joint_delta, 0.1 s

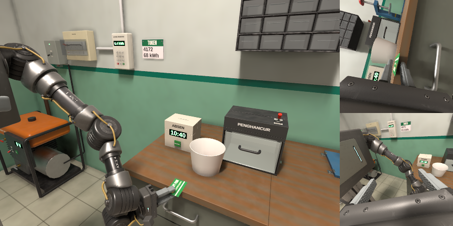R joints 68 35 -37 111 -66 40 -114, 428 -67 435, -35 90 -26, 92 39 10, 110. L joints 51 9 -99 48 -61 -109 -81, 607 320 1, 63 78 0, 0 0 -100, 20. Torso joints 836. Camera 782 -193 516, -31 89 -35, 94 33 0

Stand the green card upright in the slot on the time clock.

R500500500500500500500500 L500500499500500500500480
